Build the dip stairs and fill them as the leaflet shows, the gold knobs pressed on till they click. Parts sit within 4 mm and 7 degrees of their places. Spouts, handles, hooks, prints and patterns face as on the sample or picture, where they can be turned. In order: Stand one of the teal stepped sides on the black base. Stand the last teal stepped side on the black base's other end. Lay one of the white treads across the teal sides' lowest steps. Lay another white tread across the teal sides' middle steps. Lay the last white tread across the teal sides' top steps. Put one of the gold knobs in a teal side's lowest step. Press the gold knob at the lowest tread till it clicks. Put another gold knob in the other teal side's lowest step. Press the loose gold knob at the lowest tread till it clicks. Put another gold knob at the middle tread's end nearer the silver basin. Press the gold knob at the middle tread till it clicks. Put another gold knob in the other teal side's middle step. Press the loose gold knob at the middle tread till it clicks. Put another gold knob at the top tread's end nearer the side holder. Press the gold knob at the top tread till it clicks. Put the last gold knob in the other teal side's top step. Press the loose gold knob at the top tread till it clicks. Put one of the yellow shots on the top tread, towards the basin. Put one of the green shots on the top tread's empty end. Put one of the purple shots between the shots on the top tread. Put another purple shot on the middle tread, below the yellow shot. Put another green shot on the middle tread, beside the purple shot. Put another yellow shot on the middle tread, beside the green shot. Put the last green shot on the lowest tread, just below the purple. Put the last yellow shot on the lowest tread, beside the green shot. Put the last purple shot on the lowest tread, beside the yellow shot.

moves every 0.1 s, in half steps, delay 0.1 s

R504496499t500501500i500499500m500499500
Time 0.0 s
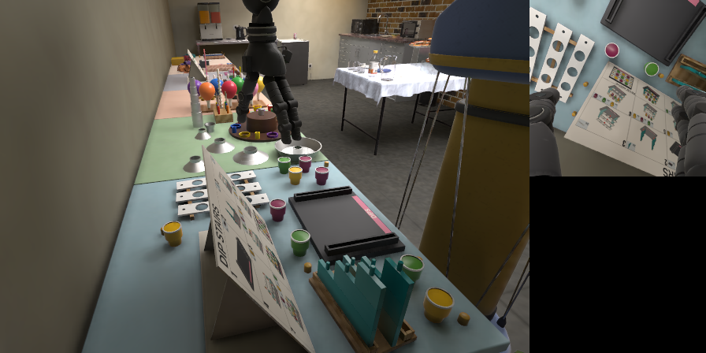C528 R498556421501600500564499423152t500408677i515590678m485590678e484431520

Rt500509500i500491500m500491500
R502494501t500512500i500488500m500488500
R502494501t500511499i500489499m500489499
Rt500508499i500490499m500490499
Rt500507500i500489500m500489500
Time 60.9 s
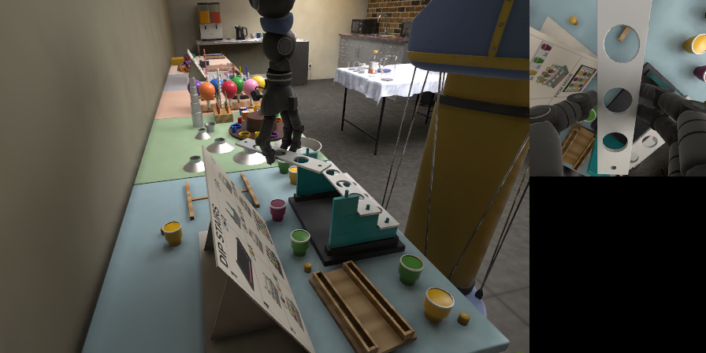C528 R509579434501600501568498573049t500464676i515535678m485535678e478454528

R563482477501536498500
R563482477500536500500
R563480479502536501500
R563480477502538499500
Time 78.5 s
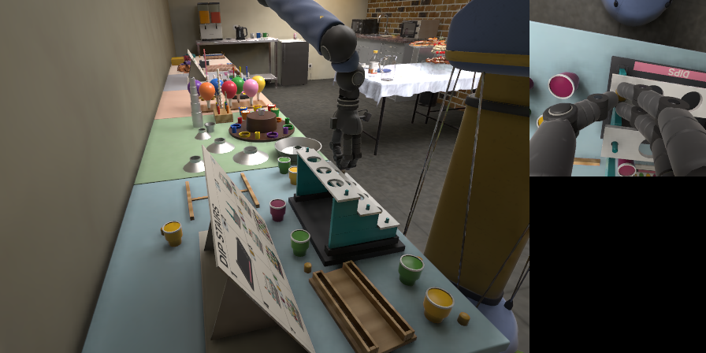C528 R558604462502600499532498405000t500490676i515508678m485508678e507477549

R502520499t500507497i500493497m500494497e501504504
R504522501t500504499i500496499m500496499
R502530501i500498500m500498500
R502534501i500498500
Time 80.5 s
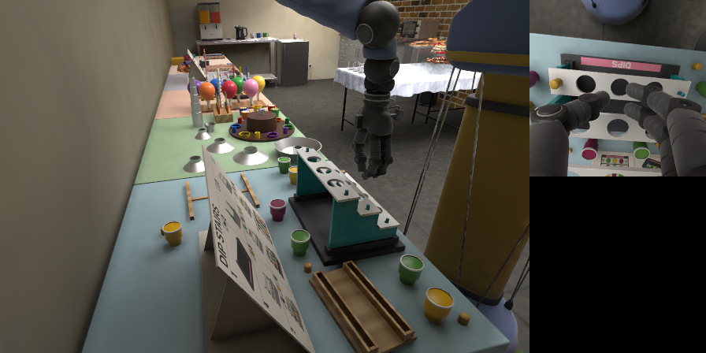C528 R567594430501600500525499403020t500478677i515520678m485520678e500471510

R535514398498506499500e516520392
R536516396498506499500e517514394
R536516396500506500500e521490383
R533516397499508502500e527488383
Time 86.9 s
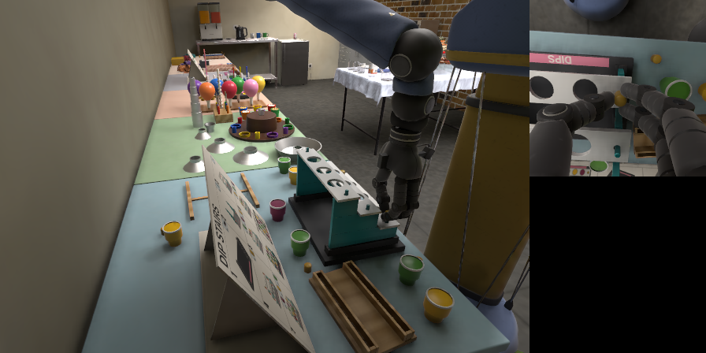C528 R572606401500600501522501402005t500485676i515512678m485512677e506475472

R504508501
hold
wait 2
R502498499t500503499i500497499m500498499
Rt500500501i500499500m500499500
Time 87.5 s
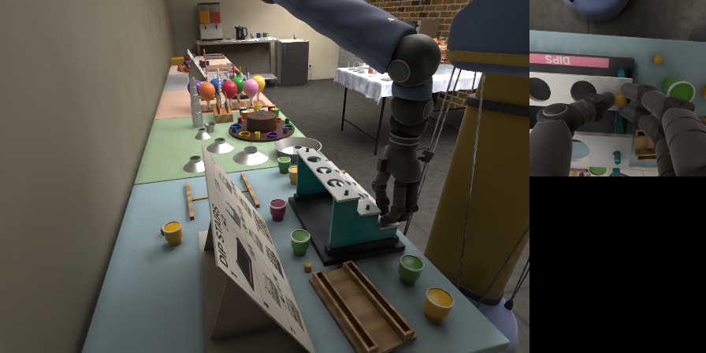C528 R572607401500600501522501402005t500485676i515512678m485512677e506476472

Rt500498500i500502500m500501500
Rt500497500i500503500m500503500
R502490501t500497499i500504500m500504500
R502484501t500497500i500504500m500504500
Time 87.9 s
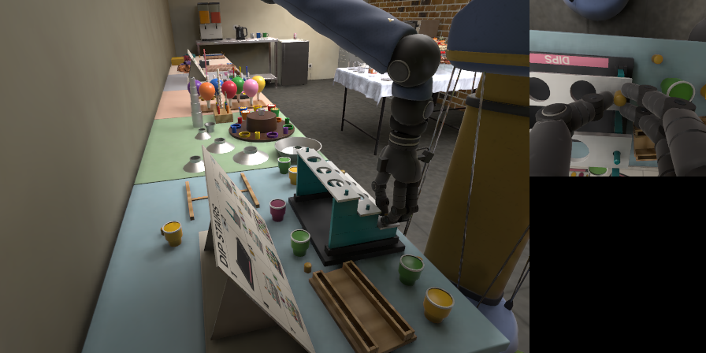C528 R572607401500600501522501402009t500483676i515514678m485514678e506476472

R502478499i500504500m500504500
R504480499t500503500i500496500m500496500
R502486501i500496500m500496500
R501494504t500504500
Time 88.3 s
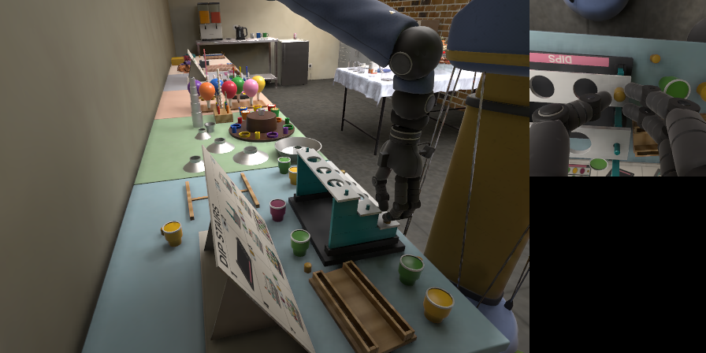C528 R572604401500600501522501402014t500481676i515518678m485517678e506474472

Rt500503501i500495500m500496500e499496504
Rt500503500m500496500
Rt500504500i500495500m500496500
Rt500505500i500495500m500496500
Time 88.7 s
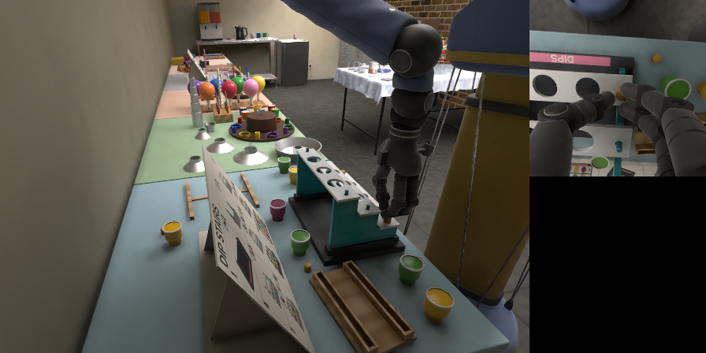C528 R572604402500600501522501402004t500485676i515512678m485512678e506473472

R502506501m500496500
R502514501t500504500
R502520501t500502499i500498499m500498499
R502524499t500504498i500497499m500497499
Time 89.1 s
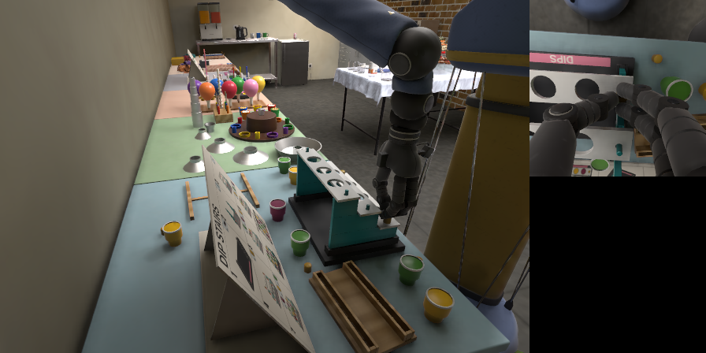C528 R572605402500600501522501402000t500490676i515506678m485507677e506475473

R502530501
R501534502
R501536504
Rm500500501
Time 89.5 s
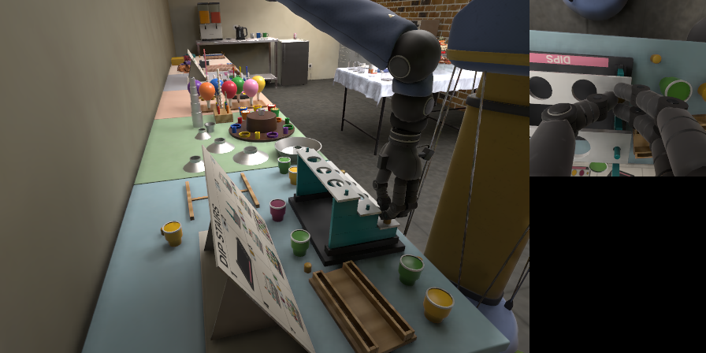C528 R572606401500600500522500402000t500489676i515504675m485505676e506476473

hold
hold
R501522504
R501506504e500500500
R501480504e498484501
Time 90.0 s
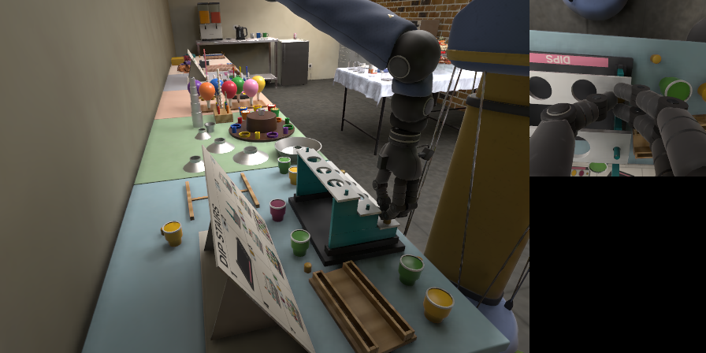C528 R572606401500600500522500402000t500489676i515504676m485505676e506476473

R499450504e494466507
R493416502500502500500t500499499i500503500m500503500e488444517
R486400504500504500500t500492501i500510501m500510501e486430525
R467398505500510500500t500488501i500515501m500514501
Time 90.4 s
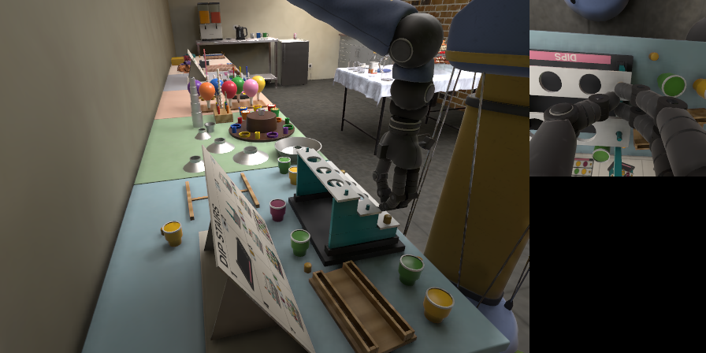C528 R571597402500600501522501402000t500491676i515505677m485506677e505469474

R446408507502514501500t500489501i500513501m500512501
R424426510502518501500
R407442512500522500500
R397458515500524500500e490432568
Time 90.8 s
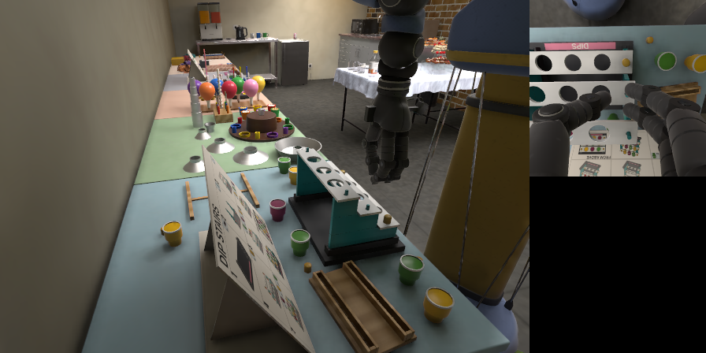C528 R557577403500600501510501401019t500479676i515520678m485520678e501454489

R397468515500526500500e496434555
R396472512502526501500e495460559
R395478514502526501500e497492560
R392472513499526502500e497488558
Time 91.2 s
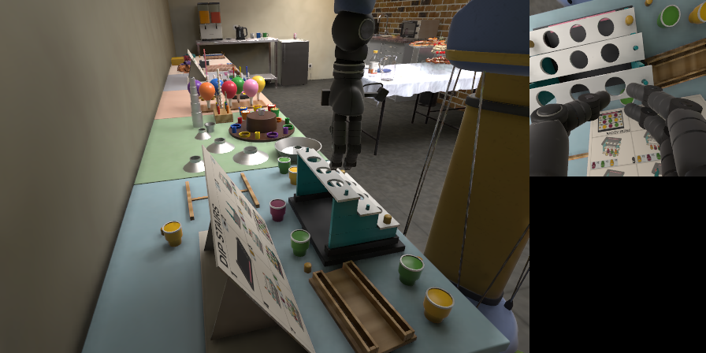C528 R537571406501600501494501400020t500478676i515520678m485520678e500445498

R393476516499526502500e498492554
R395474516499526502500e499490544
R397478517499526502500e500496534
R394472512499526502500e500494527
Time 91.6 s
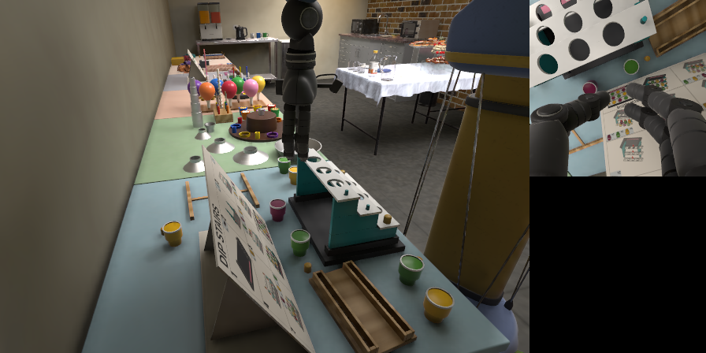C528 R514567409501600500475501403020t500478676i515521678m485520678e500442509

R395476514499526502500e501496523
R395474514499526502500e502490515
R395474516499526502500e503472503
R395474514499526502500e503470497
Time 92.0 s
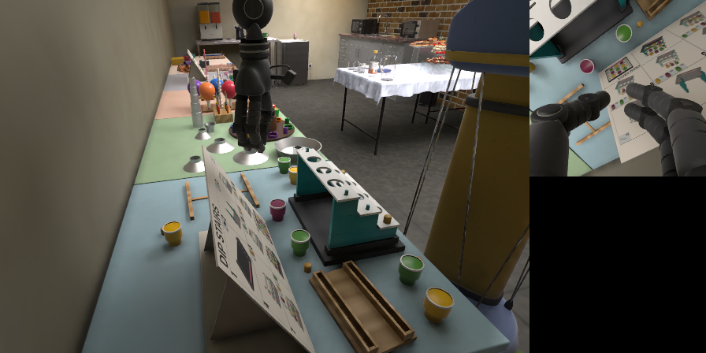C528 R491562412501600500457500410020t500478676i515521678m485520678e500440514

R395474514499526502500e502486488
R395474514501526502500e500496485
R393474514499526502500
R395476514499524502500
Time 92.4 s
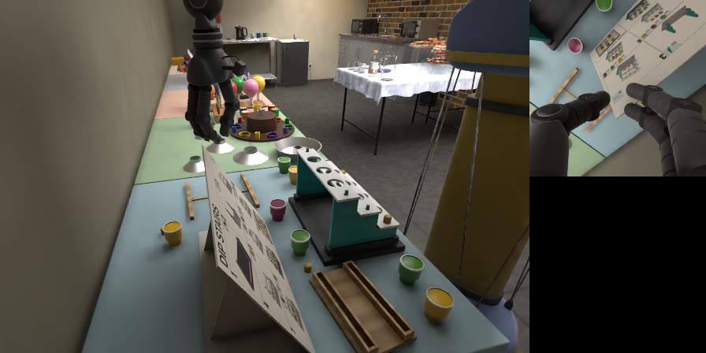C528 R468557415501600500441501420020t500478676i515521678m485520678e500435513

R395480516499524502500
R397490515501526502500
R400506514501526502500e499518441
R411530511501522502500
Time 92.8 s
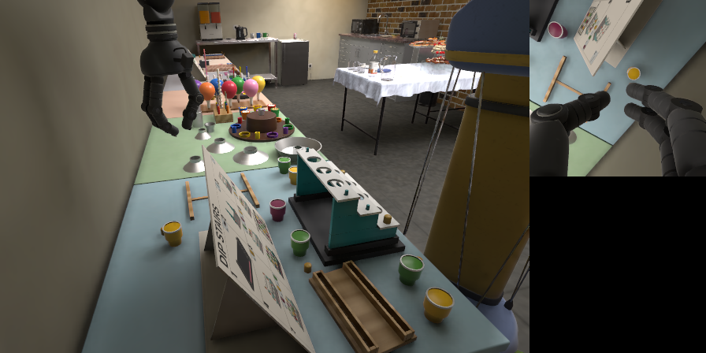C528 R445553419502600499427501432020t500478676i515521678m485520678e500436508

R424552508499518502500
R448574507499514502500
R467586507499510502500
R484592504
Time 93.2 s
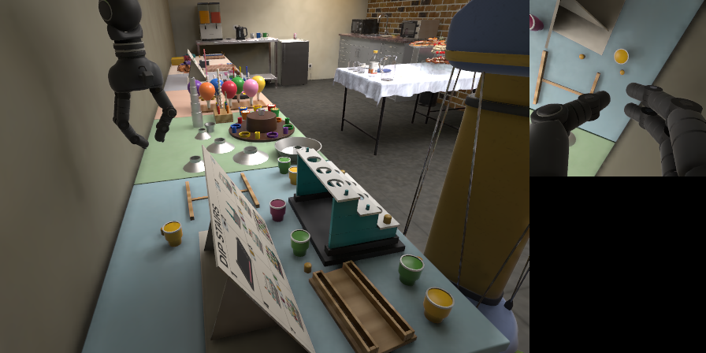C528 R428564421502600499418501443020t500478676i515521678m485520678e500444497

R498590501501502504500
R505590497
R506590500
R504590499
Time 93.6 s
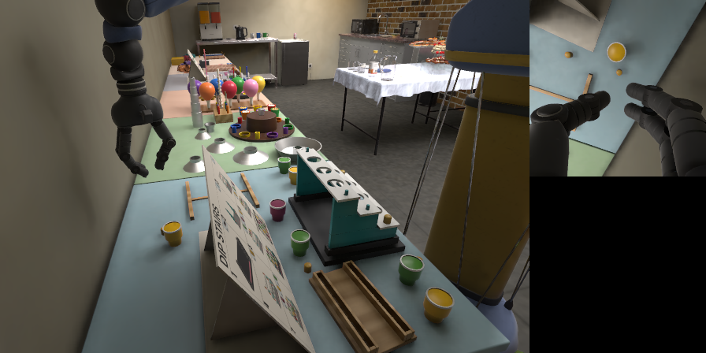C528 R425583421501600500416501445020t500478676i515521678m485520678e500457491

R504588499
R504588499
R504586501
R506584500e519570449
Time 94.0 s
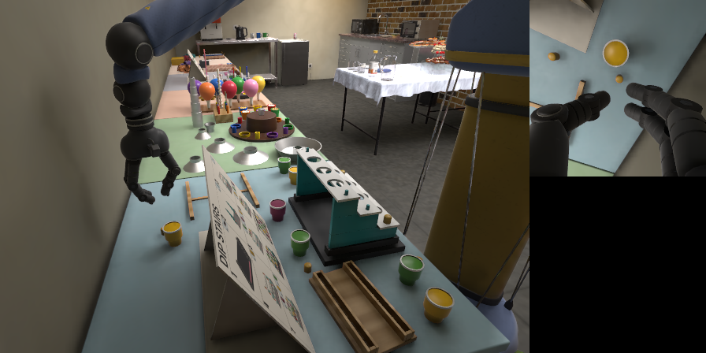C528 R425603421501600500417501445020t500478676i515521678m485520678e502470486

R504578501e524568449
R504558501
R504536501
R506514500
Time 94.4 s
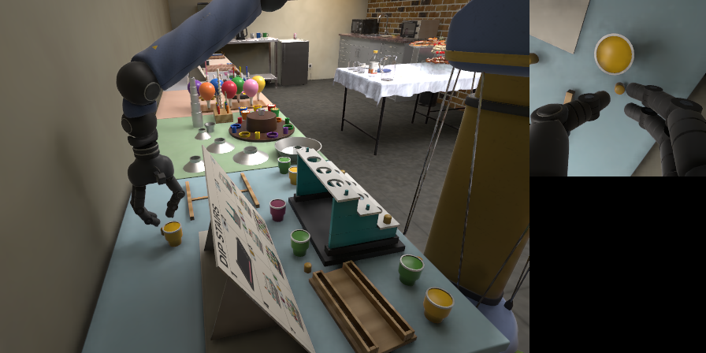C528 R425620421501600500417501445020t500478676i515521678m485520678e506482479

hold
hold
hold
R504502501
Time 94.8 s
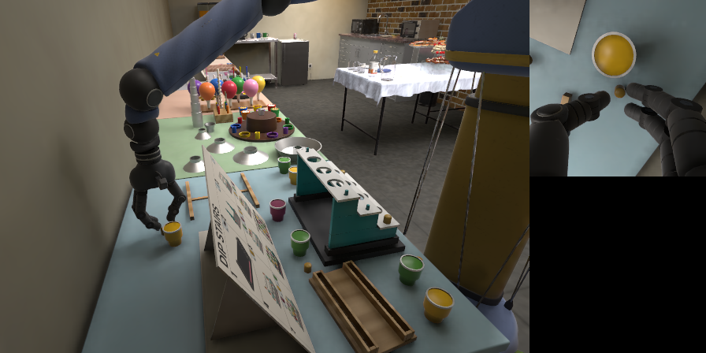C528 R425622421501600499417500445020t500478676i515521678m485520678e506483478

R504510501
R506522502
R505526504
R506522502
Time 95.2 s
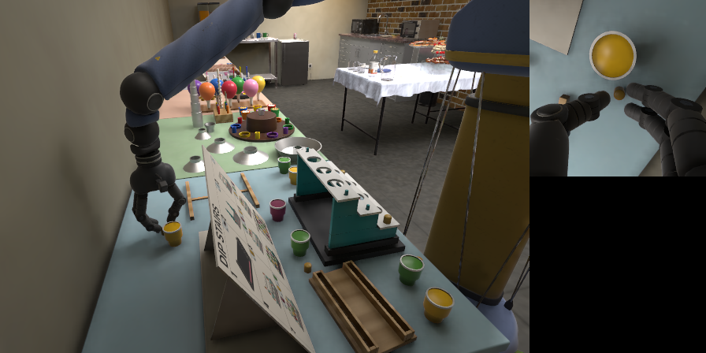C528 R425626421501600499417500445020t500478676i515521678m485520678e508487475

R504514501t500504500i500496500m500496500
R506508502i500495500
Rt500504500i500495500m500495500
R506496502t500504500i500495500m500495500
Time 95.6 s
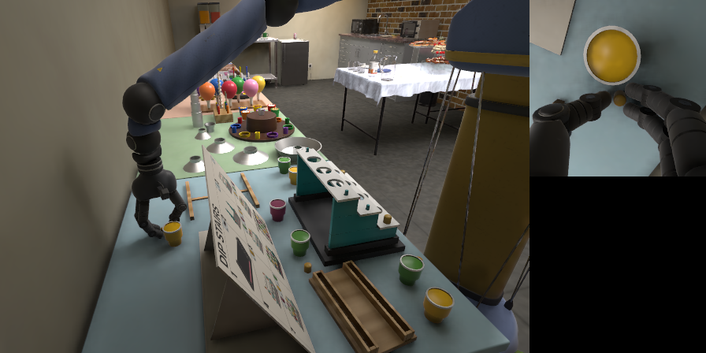C528 R425629421501600499417500445013t500482676i515517678m485517678e509490474

Rt500504500i500495500m500495500
Rt500504500i500495500m500495500
Rt500499500i500495500m500501500
Rt500502499i500498499m500498499
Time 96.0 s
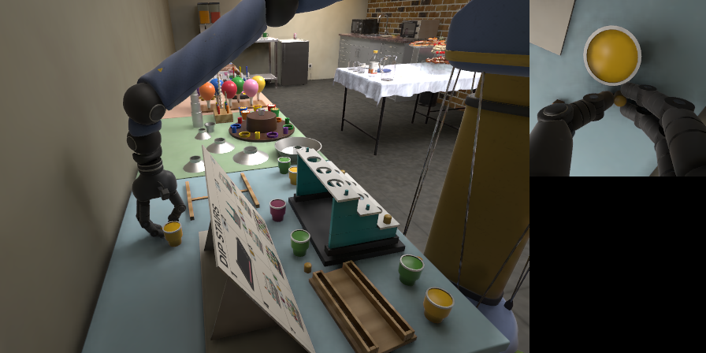C528 R425629421501600499417500445007t500484677i515513678m485514679e509490474

Rt500506498i500497498m500496498
Rt500507497m500495498
Rt500506498
R507494504i500496499
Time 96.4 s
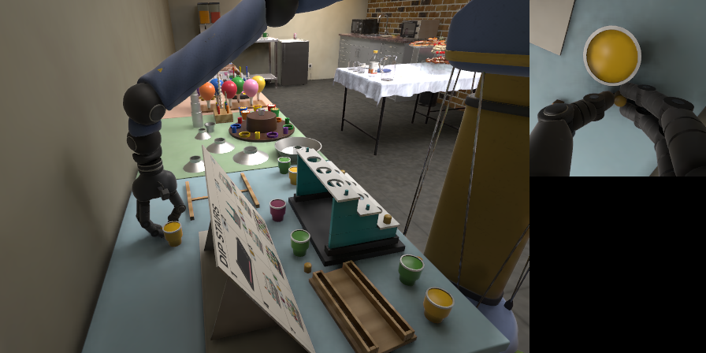C528 R425629421501600499417500445006t500485676i515512678m485514678e509490474

R509494505
hold
hold
hold
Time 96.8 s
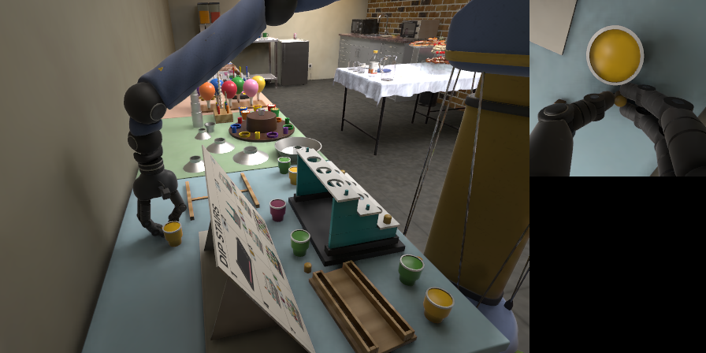C528 R426629421500600499417500445006t500485676i515512678m485514678e508489475

R506484502
R506468502
R505440504
R505418504e483450516
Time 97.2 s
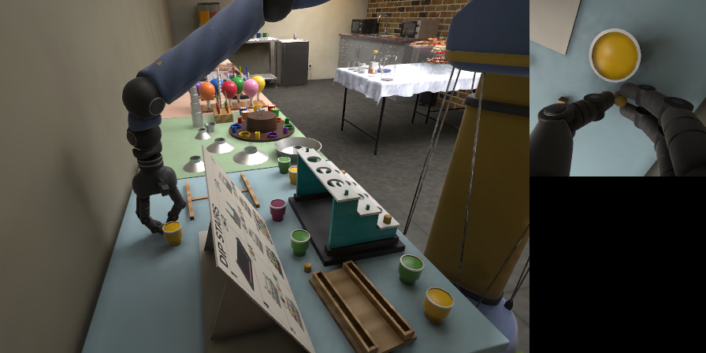C528 R426625421500600499417500445006t500485676i515512678m485514678e507487477

R503396503
R504388501
R504384501t500506498i500496498m500495498
R504384499i500495498m500494498e491436510
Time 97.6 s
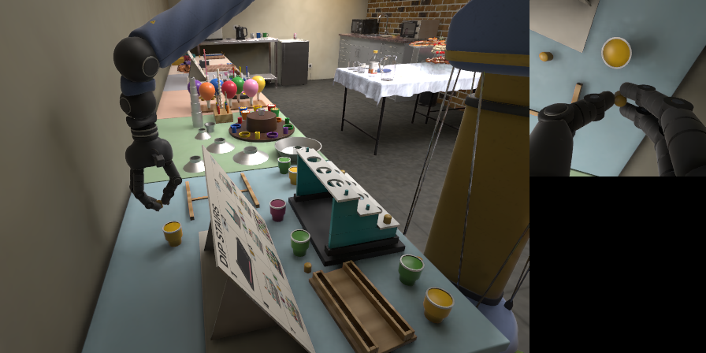C528 R426604422500600499417499445006t500485676i515512678m485514678e502472487

R504384501t500507497m500493498
R506384500i500495498
R511386503501496498500m500494498
R522386504501494498500
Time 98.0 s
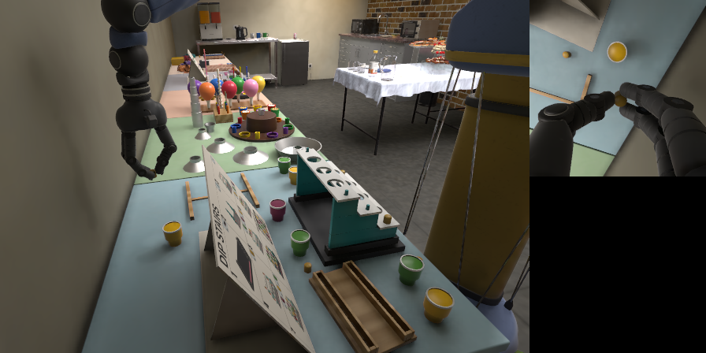C528 R426581422500600499417499445005t500485676i515512678m485513678e500457495

R540394512501488498500e499440537
R561408518501482498500e500440548
R582432527502474499500
R598454529501470498500
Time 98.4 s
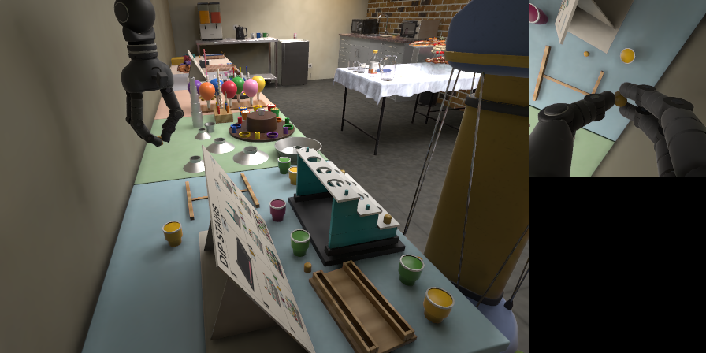C528 R435560425500600499423499436005t500486676i515512678m485513678e500443507

R607484532501468498500
R609498533501466498500e506498571
R611510534501466496500e507498561
R611514534501466496500e507502559
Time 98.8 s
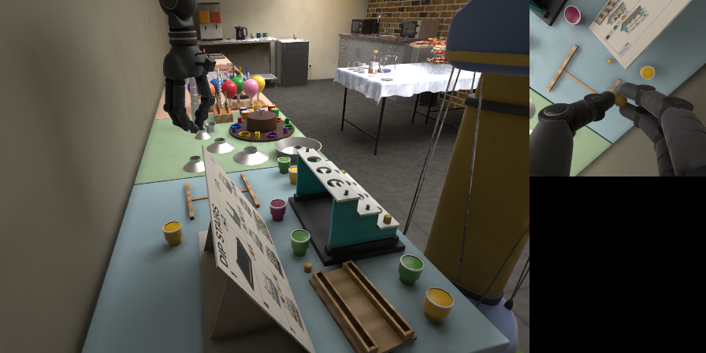C528 R457557432500600499440499420005t500486676i515512678m485513678e501438524

R610516531501466498500e507508552
R612516532501464498500e508510550
R611516534501464498500e508510548
R609516533499466498500e509508545
